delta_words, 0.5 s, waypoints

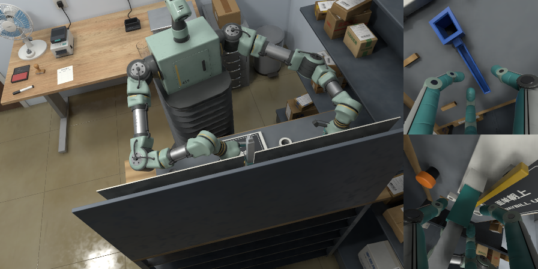R 46 1157 670, 66 74 12, -18 1 98, 57, tips 0 -55 147, 23 14 147, -23 13 147. L 402 1219 749, -9 100 -2, -21 0 98, 47, tips 0 50 146, 19 -11 147, -20 -11 147. Base. Camera 2137, -10 82 57, 99 12 0

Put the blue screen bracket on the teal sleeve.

R left 109 up 23 near 38 tipnear 3 tipleft 8 close 11t500520499i501500500m499501500 L left 2 down 30 tipaway 0 close 19t500491500i491505500m509506500 B500500500
